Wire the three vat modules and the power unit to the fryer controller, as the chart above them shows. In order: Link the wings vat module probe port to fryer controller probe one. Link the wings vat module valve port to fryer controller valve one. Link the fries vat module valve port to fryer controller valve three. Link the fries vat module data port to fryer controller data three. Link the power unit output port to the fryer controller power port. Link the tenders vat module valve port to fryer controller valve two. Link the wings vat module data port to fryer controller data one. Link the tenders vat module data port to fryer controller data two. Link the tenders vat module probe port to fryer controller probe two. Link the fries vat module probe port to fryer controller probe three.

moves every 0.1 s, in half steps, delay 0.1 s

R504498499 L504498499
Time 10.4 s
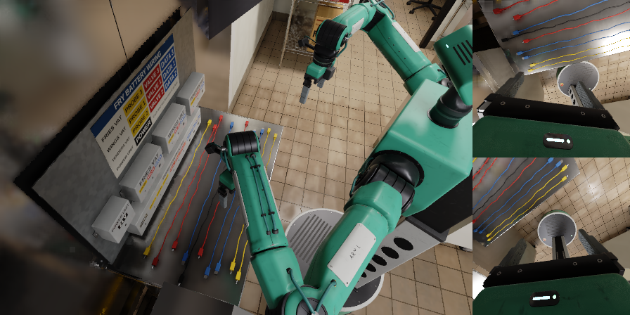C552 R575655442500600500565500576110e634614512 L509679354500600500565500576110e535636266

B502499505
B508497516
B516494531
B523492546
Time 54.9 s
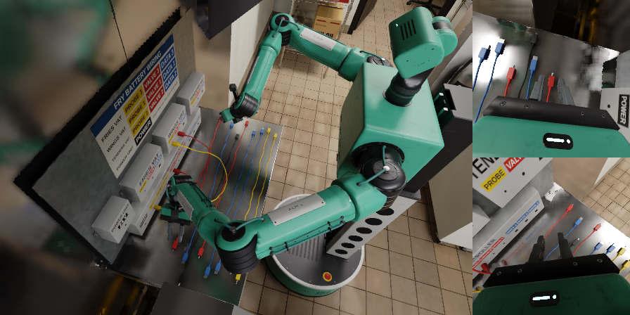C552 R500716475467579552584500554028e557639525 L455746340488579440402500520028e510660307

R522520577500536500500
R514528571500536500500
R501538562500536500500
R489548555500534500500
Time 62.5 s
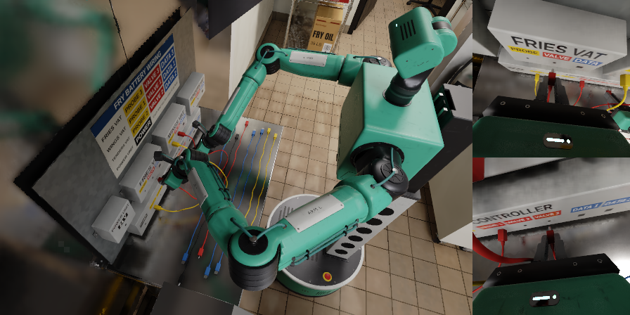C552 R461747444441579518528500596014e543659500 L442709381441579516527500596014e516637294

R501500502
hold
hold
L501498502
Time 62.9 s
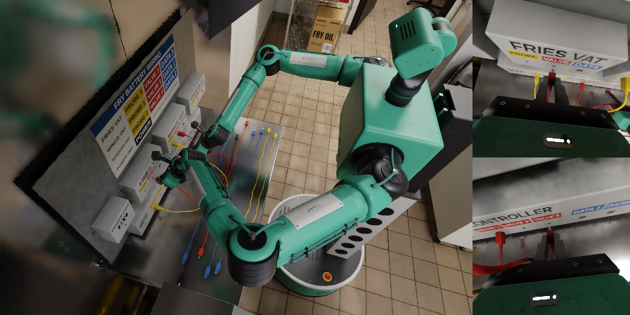C552 R461748444441579518528500596014e543659500 L441709381441579517527500596014e516637295

R499498502499500498500 L499498504
R495498504499498498500 L497498505
R493498504 L495498506
R493498504 L493498506
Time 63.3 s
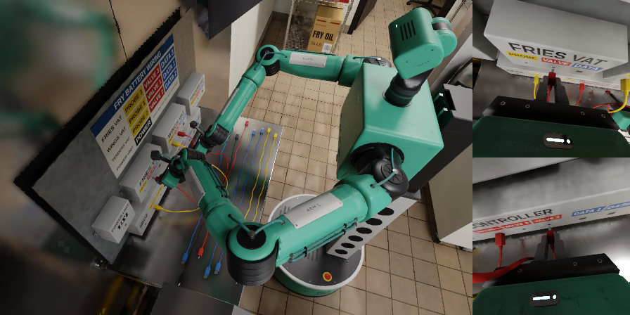C552 R460748445442579517527500596014e543659499 L440709381441579516527500596014e515637296

R495498504 L493498504
R493498504 L493498504
R491498505 L491498505501500502500
R489498505 L487498506
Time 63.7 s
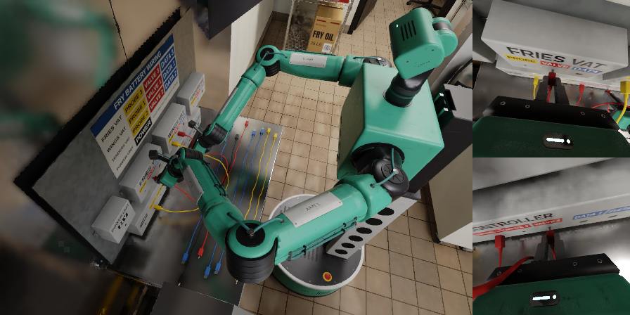C552 R458748445442580517527500596014e543659499 L439709382441579516527500596014e514638297

R487498506 L485498506
R483498507 L483498507
R481498506 L481498507
R479498506 L479498508
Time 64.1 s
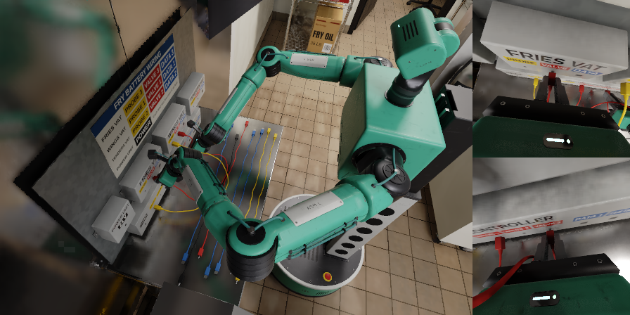C552 R458748445443580517528499596014e543660498 L438709382442580516527500596014e514638298

R481498507 L485498506
hold
hold
R499498502 L497498503
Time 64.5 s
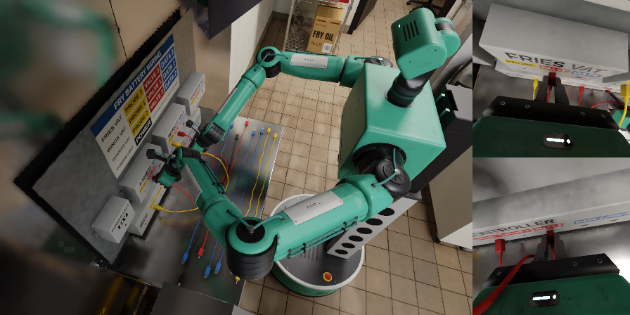C552 R457748446443580517528499596014e543660497 L437709383442580516527500596014e514638298

R506496500 L506496500
R508496500 L508496500
R506496500500500500500
R506496500
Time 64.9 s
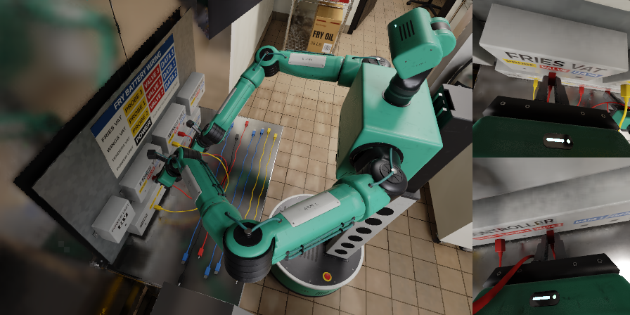C552 R457748446442580517527500596014e543659499 L437709383441579517527500596014e514638297

hold
R506496500500500500514 L506496500500500500514
hold
hold
hold
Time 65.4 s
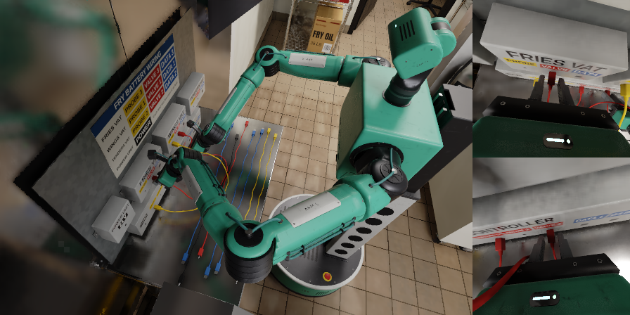C552 R457748445442579517527499596028e543659499 L438709382440579517527500596028e515638296

hold
R508494500 L508494500
R518486497 L518488497
R533474491 L537480491e510488485
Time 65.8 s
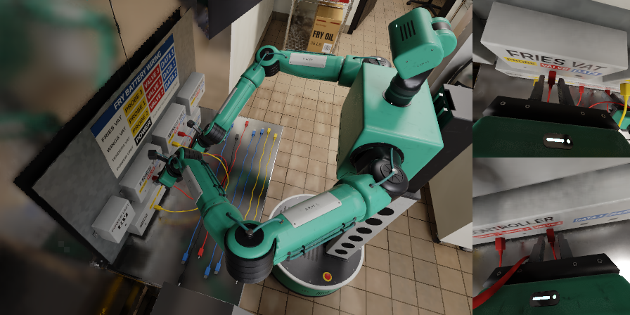C552 R458747445442580517528499596028e543658499 L439709382441579517527500596028e515638295

R548462486 L556478484
R566450483 L568482476501496502500
R577444480 L570490469500492500500
R580442481500502500500 L560500464500484500500e520502469
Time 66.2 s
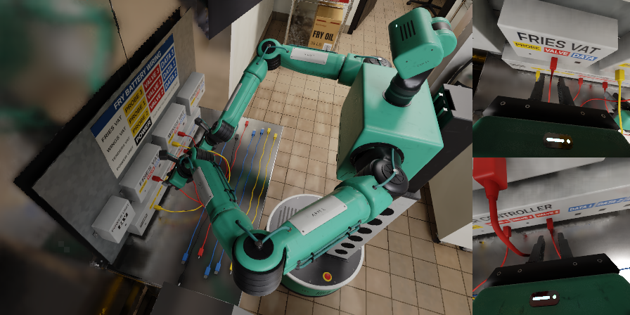C552 R468740442442579517527500596028e544653503 L449706379440578516526500597028e519636289

R578442488500506500500 L547510460500474500500e513502480
R564446507500514500500 L536516458500468500500
R551450525499522498500 L529520454498464499500
R539454541499528498500 L527520455498464499500
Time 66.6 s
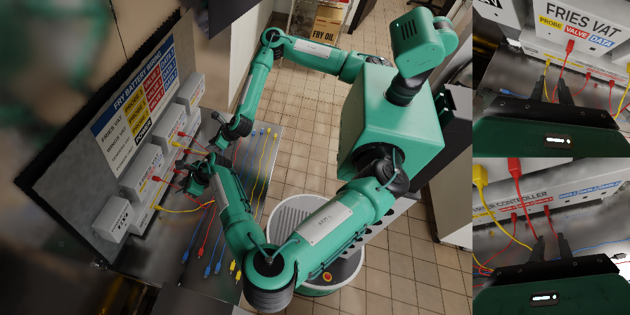C552 R485726441443579521534500594028e547643509 L461708368438578503505500600028e523638283

R531454551502534499500 L524518454500464500500
R529456556502536499500 L520518453500464500500
R527460559500536500500 L515518450500464500500e500506500
R528474563500538500500e514484521 L508516448500466500500
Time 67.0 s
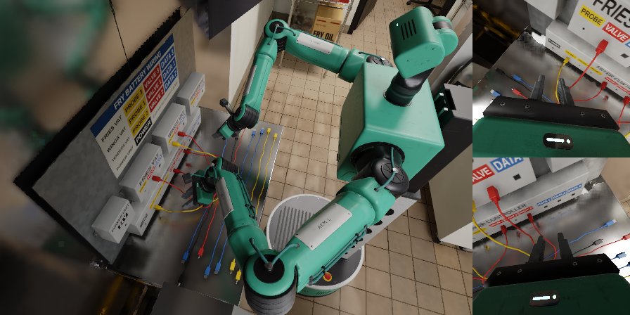C552 R491717450449579533554500584028e549639513 L465712359439579488481500598028e524641282

R527488565500538500500 L505516446498466501500
R525500566500536500500 L504518447500464500500
R526510569502536499500 L503520451500464500500
R527516571502536499500 L502526458499464498500
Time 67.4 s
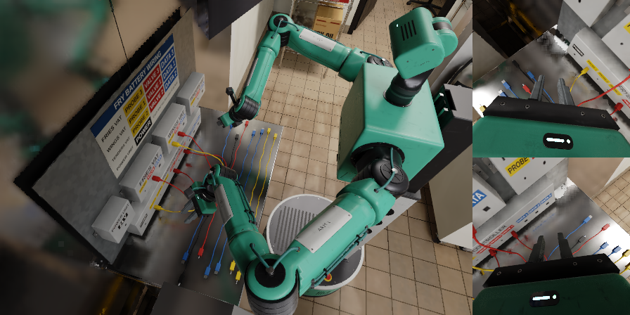C552 R497715466461579547577500564028e554638520 L466717346445579471452499588028e525643280

R524518570500536500500 L502532462500464500500
R523524564500536500500 L502540470498464501500e481514522
R521530558500536500500 L501544475498464501500
R519542551500536500500 L500546477500464500500
